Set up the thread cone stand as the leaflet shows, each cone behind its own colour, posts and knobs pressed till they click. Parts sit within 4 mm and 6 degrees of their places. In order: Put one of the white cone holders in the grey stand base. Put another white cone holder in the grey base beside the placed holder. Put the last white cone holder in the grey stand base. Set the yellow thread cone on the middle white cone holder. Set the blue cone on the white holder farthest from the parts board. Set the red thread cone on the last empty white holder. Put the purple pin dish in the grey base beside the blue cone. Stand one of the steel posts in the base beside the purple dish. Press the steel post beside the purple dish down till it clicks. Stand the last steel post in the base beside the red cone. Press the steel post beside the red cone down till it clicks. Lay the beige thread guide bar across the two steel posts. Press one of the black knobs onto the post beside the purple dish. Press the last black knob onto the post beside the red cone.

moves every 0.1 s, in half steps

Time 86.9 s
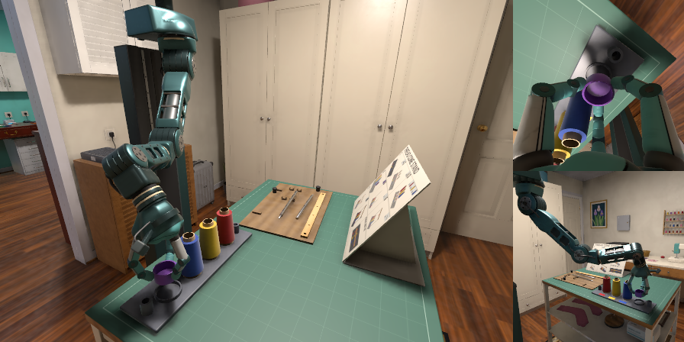C519 R449592358500600500411500545044t500470652i526515652m474515652e430538432

Ri486490494m513490494
Ri486490494m513490494
R500504502i486490494m513490494
R500522500i486489494m513490494
R502540500i486489494m513490495
R502540500i486489494m513490495
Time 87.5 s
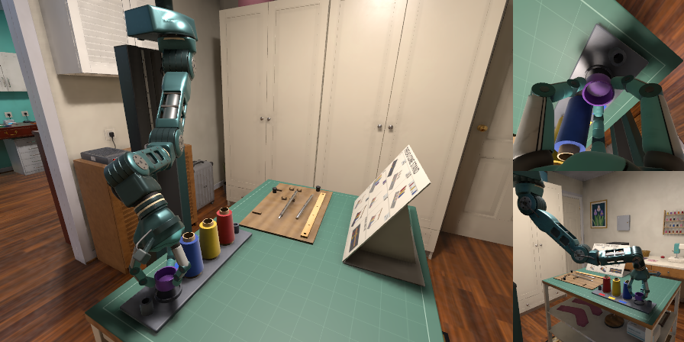C519 R449597358500600500411500545044t500470652i526515652m474515652e430538432

R500532500i486489494m513490494
R500526500i487489494m513490494
R500522500i487489494m513490494
R500512500i487489494m513490494
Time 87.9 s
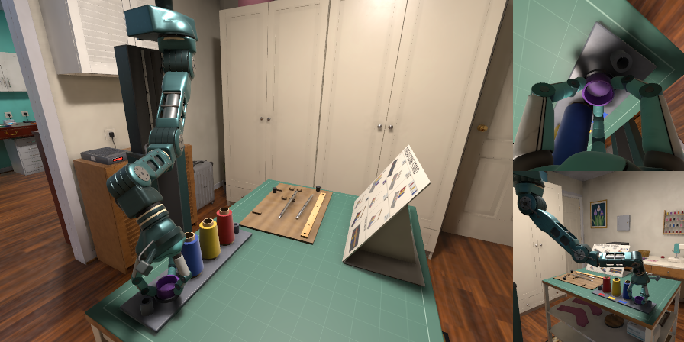C519 R449603358500600500411500545044t500470652i526515652m474515652e430538432

Ri487489494m513490494
Ri487489494m513490494
Ri487489494m512490494
Rt500509497i490492496m509492496
Rt500503499i496497499m503497499
Rt500499500i501500500m499500500
Rt500499500i501501500
Rt500498500i502501500m499501500
Rt500498500i502501500m498501500
Rt500497500i503502500m497502500
hold
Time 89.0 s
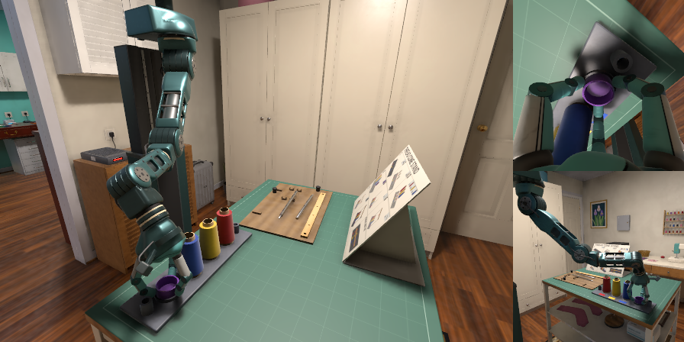C519 R449603358500600500411500545052t500466652i530517652m471517652e430538432

Rt500498500m497501500
Rt500498500
R500498500
R500488498i501500500
R502472496
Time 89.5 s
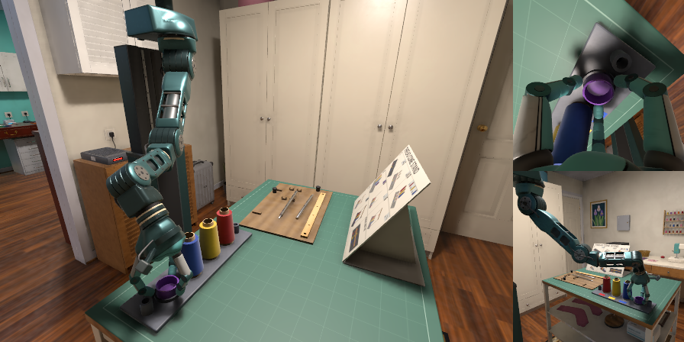C519 R449602358500600500411500545056t500464652i531518652m469518652e430538432

R502446494
R504424494
R504410496500498500500
R510406500t500502500i498499500m502499500
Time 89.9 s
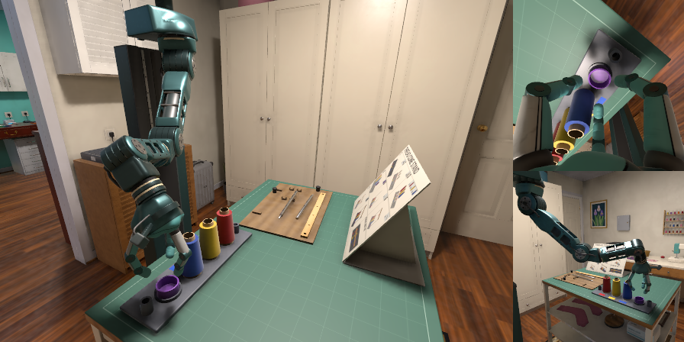C519 R450586357500600499410500545056t500464652i532518652m469518652e430537431

R524418509502496500500t500507500i493496500m506496500
R541440524502492500500t500511500i490494500m510494500
R564468541502486500500t500511500i491495500
R580488555502482500500t500503500i495497499m504498499
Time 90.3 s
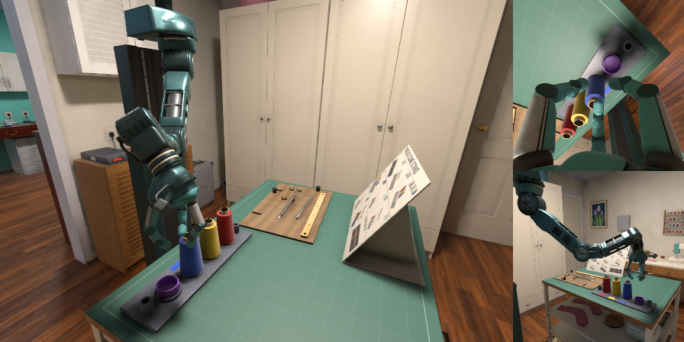C519 R460575363500600500407500538035t500475652i523513652m477513652e434537431

R585500565502478500500t500500501i499499500m501500500
R585504569502478500500t500501500i498499499m502499500
R581504575502478500500t500507498i492495497m508495498
R577504579502478500500t500501500i500500501m499500500
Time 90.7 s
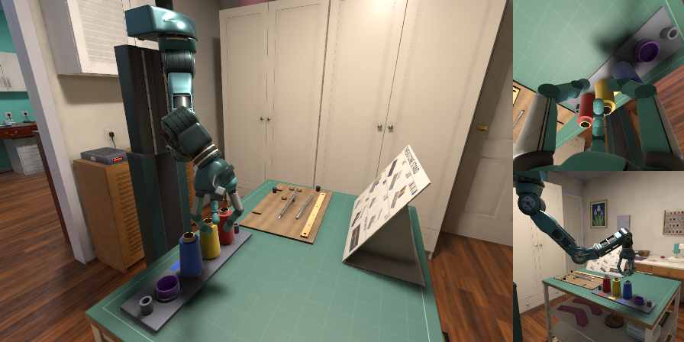C519 R477575378500600501403499523027t500477651i518511651m481511651e442542438

R571504585502478498500t500505498i495497498m505497498
R567504589502478498500t500498502i503502502m497501502
R562504593502478500500t500499501
R562504591502478500500
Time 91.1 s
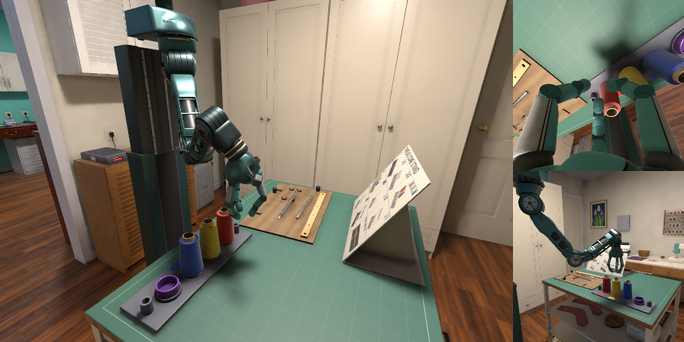C519 R491576396499600501400499507030t500477653i520511652m480512652e448548448

R563506589502476500500
R565510587502476500500
R569514585502474500500
R571516581500474500500
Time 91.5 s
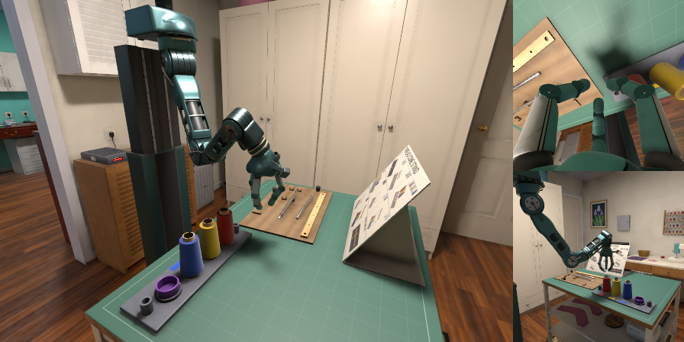C519 R505578414499600502401499488031t500476653i520512653m480512653e453551457

R571518583500474498500
R569518587500474498500
R563518589500474498500
R556518592500476500500
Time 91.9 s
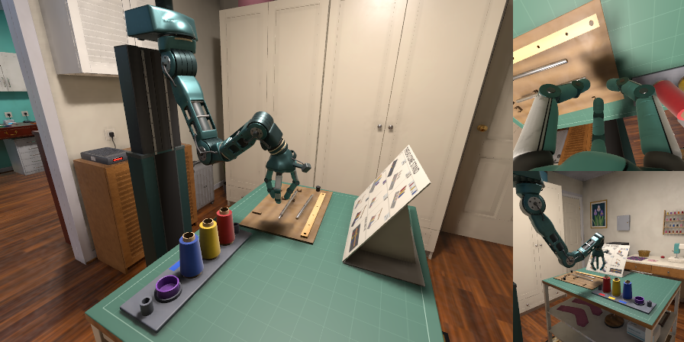C519 R518582430499600501404499472031t500476653i520512653m480512653e458553465

R552518596500476500500
R546518598500474498500
R542518600500474498500
R536518600500474498500
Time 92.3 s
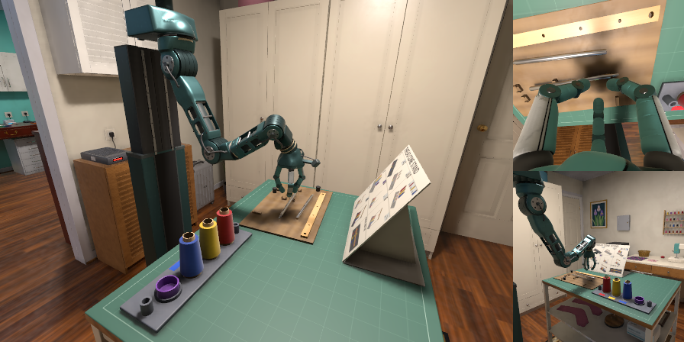C519 R528585451499600500411499455031t500476653i520512653m480512653e461554473

R526520591500476498500
R519520575500482498500
R512516551500488500500
R507512528502492500500
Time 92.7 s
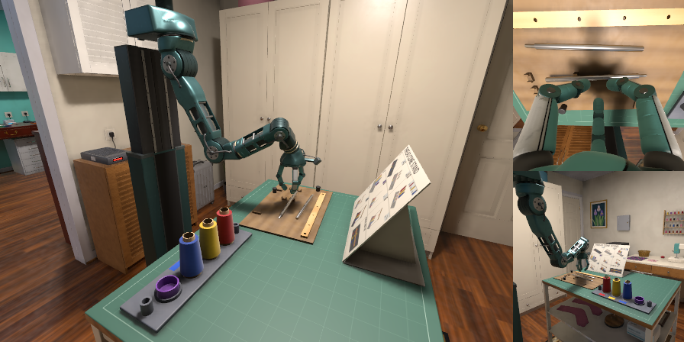C519 R533589467499600499418499443031t500476653i520512653m480512653e461555479

R502508512
R500504504
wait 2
R500500500
hold
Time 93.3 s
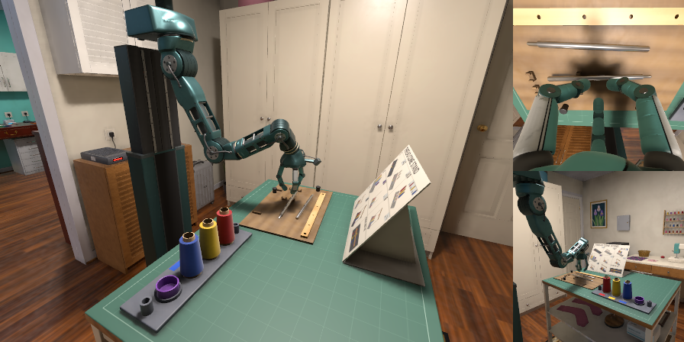C519 R533590468500600500419500442031t500476653i520512653m480512653e461556480

hold
R498518496
R498538494
R498552494
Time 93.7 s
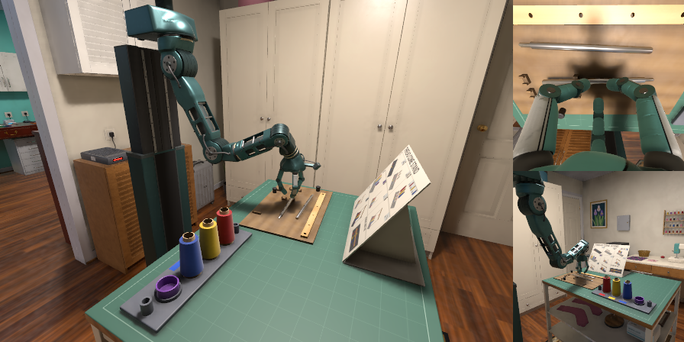C519 R533596468499600500419500442031t500476653i520512653m480512653e460556480

R500552498
R500542500498500498500
R500530500
R500520500
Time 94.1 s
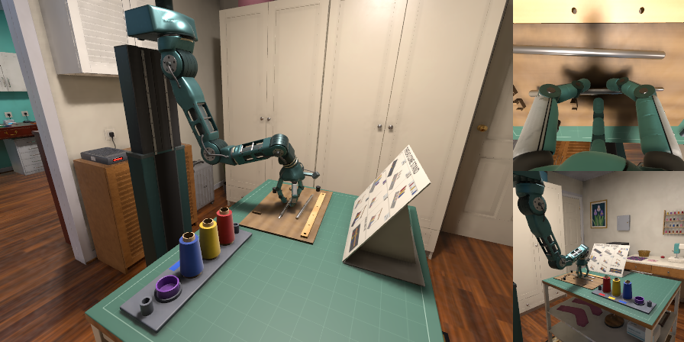C519 R533604467500600500419500442031t500476653i520512653m480512653e458557481

R500516500
hold
R500504500
hold
Rt500506500i495497500m505497500
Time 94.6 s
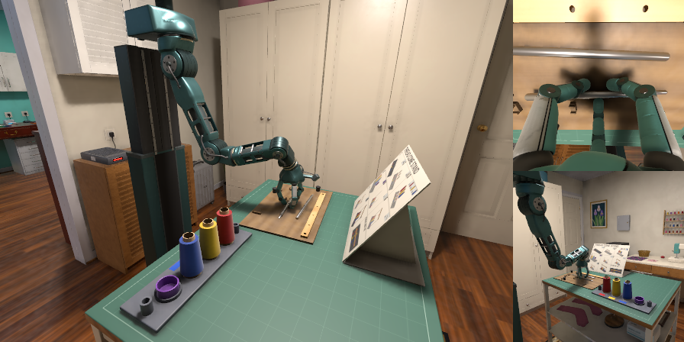C519 R533606467500600500419500442031t500476653i520512653m480512653e458557481

Rt500511500i490494500m510494500
Rt500508497i490494496m511494495
Rt500501500i498499500m502499500
Rt500500499i497498500m500500499
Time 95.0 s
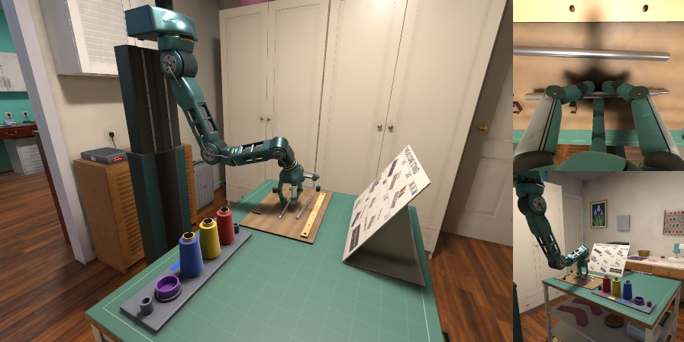C519 R533606467500600500419500442016t500484651i513508652m485509652e458557481

Rt500511496i487492494m515491493
Rt500523488i472484481m530483480
Rt500530480i464479467m539477466
Rt500525483i469482470
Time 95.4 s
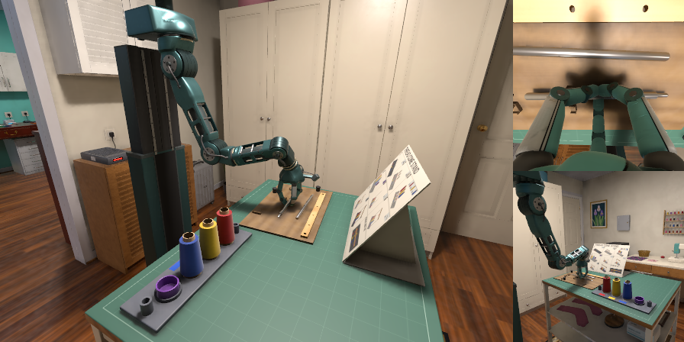C519 R533606467500600500419500442004t500493648i505503648m484509653e458557481

Rt500520486i473485475m538478468
Rt500519488i474485477m538478469
Rt500519487
Rm538478468
R500498500
R500494500
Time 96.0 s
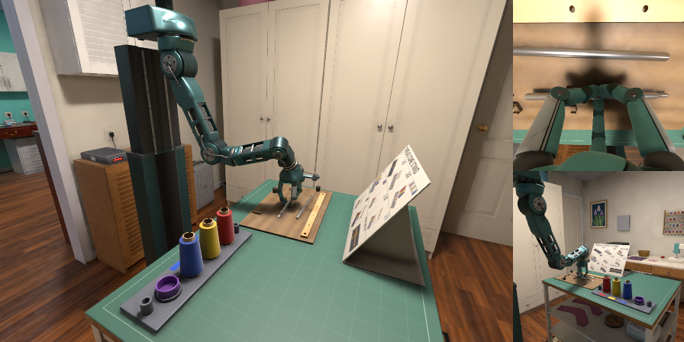C519 R533605467500600500419500442004t500493648i505503648m484509653e458557481

R500486498
R498476494
R497468482496498496500
R491464464492496494500
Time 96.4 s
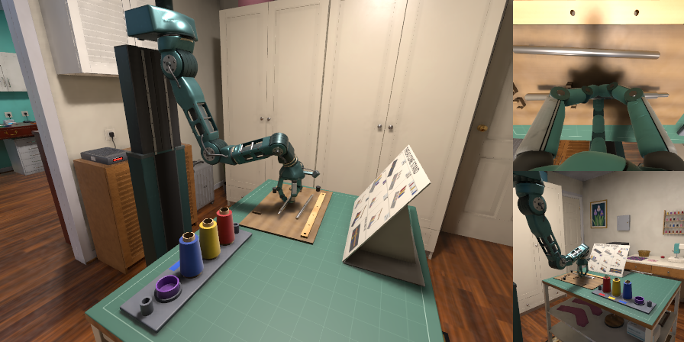C519 R533601466501600499419500441004t500493648i505503648m484509653e458557480

R482468441488492490500
R475472423485490485500
R470476411479488483500
R464476406477488481500
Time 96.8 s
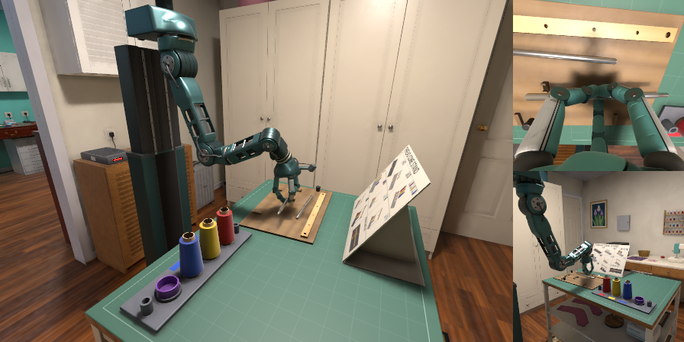C519 R528595451512599488423501436004t500493648i505503648m484509653e453558478

R460474408475488481500
R456472410473488483500
R453472412471488485500
R453472414469488485500
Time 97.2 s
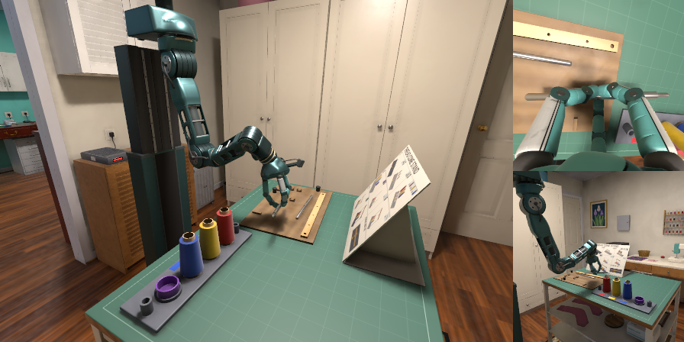C519 R520589431526592471429498429004t500493648i505503648m484509653e446560476

R455474412469488487500
R460476410469490487500
R462480408468492489500
R460480406466492491500
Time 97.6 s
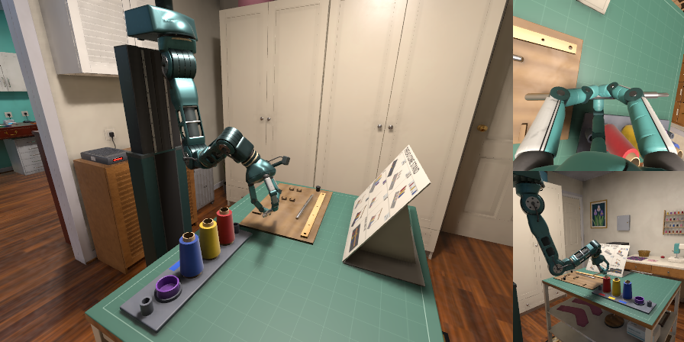C519 R511584412538580454434488426004t500493648i505503648m484509653e441561474

R458480406466492493500
R452480410466492493500
R447480414466492493500
R441478418464494495500
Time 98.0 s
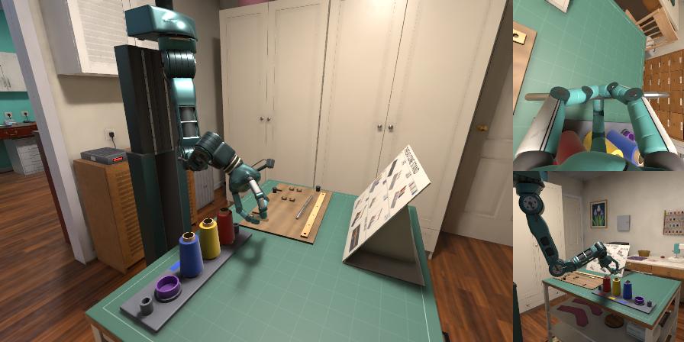C519 R501579392545565439438474426004t500493648i505503648m484509653e437560470

R437476421462494496500
R433474425462494498500
R427474431464496501500
R423472435462496502500
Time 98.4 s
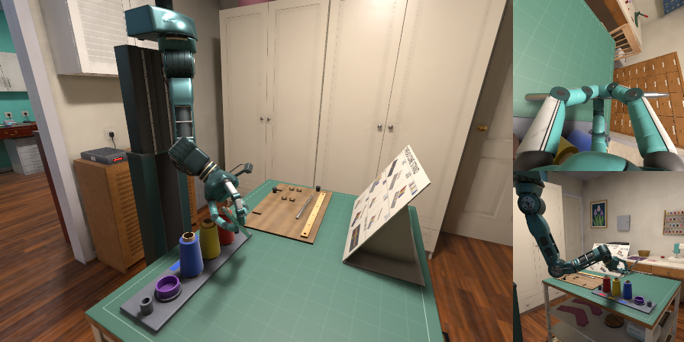C519 R487574376549546426440456433004t500493648i505503648m484509653e433560468

R420474441462496504500
R418476445462496504500
R418478445462496506500
R420480443462496508500
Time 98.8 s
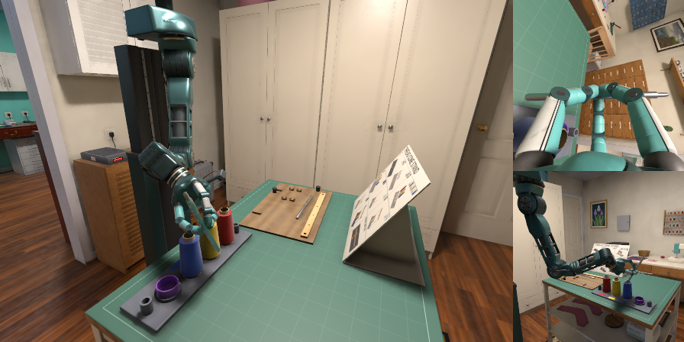C519 R470568364551526418444437446004t500493648i505503648m484509653e428559465

R422484443464498511500
R422488443463498513500
R426494447465498513500
R432502455469498513500
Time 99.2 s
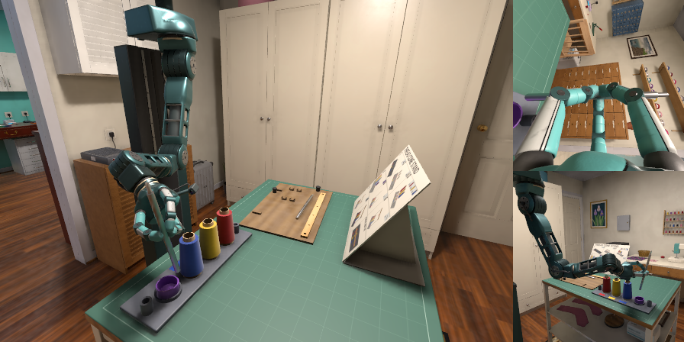C519 R453565352551508415451421463004t500493648i505503648m484509653e423557459

R443512468475500513500
R459520478484500509500
R476520489490500506500
R490518496
